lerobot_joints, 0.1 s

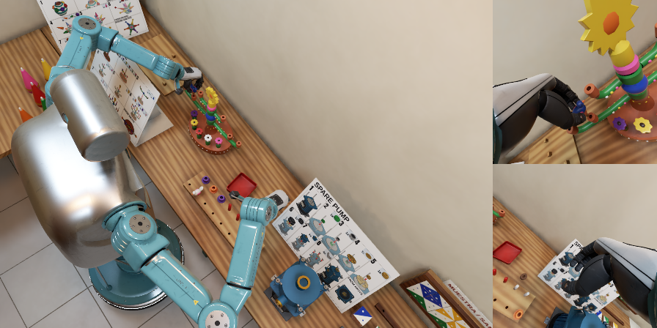R joints 66 78 -48 125 71 -75 38, 441 -329 368, 0 0 -100, 99 13 0, 34, tips 15 22 124, 21 71 125, 4 71 126. L joints 78 62 -93 112 37 -60 74, 510 304 201, 4 1 -100, -99 -13 -4, 17, tips 14 -31 124, 21 -63 125, 4 -63 126. Torso joints 374. Base. Camera 50 -596 1532, 31 34 -89, 85 -53 10
{"right_j1.pos": 66.2, "right_j2.pos": 78.0, "right_j3.pos": -48.2, "right_j4.pos": 125.4, "right_j5.pos": 71.0, "right_j6.pos": -75.1, "right_j7.pos": 38.2, "right_grip.pos": 35, "right_thumb_x.pos": 15.2, "right_thumb_y.pos": 22.4, "right_thumb_z.pos": 124.3, "right_index_x.pos": 21.0, "right_index_y.pos": 71.2, "right_index_z.pos": 125.4, "right_middle_x.pos": 4.1, "right_middle_y.pos": 71.5, "right_middle_z.pos": 125.6, "left_j1.pos": 77.7, "left_j2.pos": 62.4, "left_j3.pos": -93.2, "left_j4.pos": 111.5, "left_j5.pos": 36.7, "left_j6.pos": -59.9, "left_j7.pos": 74.1, "left_grip.pos": 18, "left_thumb_x.pos": 14.5, "left_thumb_y.pos": -31.0, "left_thumb_z.pos": 124.2, "left_index_x.pos": 20.9, "left_index_y.pos": -63.4, "left_index_z.pos": 125.3, "left_middle_x.pos": 4.4, "left_middle_y.pos": -63.3, "left_middle_z.pos": 125.5, "t1.pos": 374.5, "forward.pos": 0.0, "left.pos": 0.0, "turn_left.pos": 0.0}

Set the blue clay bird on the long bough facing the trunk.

{"right_j1.pos": 66.2, "right_j2.pos": 78.0, "right_j3.pos": -48.3, "right_j4.pos": 125.3, "right_j5.pos": 71.0, "right_j6.pos": -75.1, "right_j7.pos": 38.1, "right_grip.pos": 36, "right_thumb_x.pos": 15.4, "right_thumb_y.pos": 22.4, "right_thumb_z.pos": 124.3, "right_index_x.pos": 21.0, "right_index_y.pos": 70.4, "right_index_z.pos": 125.4, "right_middle_x.pos": 4.1, "right_middle_y.pos": 71.2, "right_middle_z.pos": 125.6, "left_j1.pos": 76.1, "left_j2.pos": 62.2, "left_j3.pos": -93.5, "left_j4.pos": 112.0, "left_j5.pos": 32.8, "left_j6.pos": -59.6, "left_j7.pos": 76.4, "left_grip.pos": 2, "left_thumb_x.pos": 14.6, "left_thumb_y.pos": -37.8, "left_thumb_z.pos": 122.7, "left_index_x.pos": 20.8, "left_index_y.pos": -60.3, "left_index_z.pos": 124.4, "left_middle_x.pos": 4.5, "left_middle_y.pos": -61.1, "left_middle_z.pos": 124.7, "t1.pos": 374.5, "forward.pos": 0.0, "left.pos": 0.0, "turn_left.pos": 0.0}
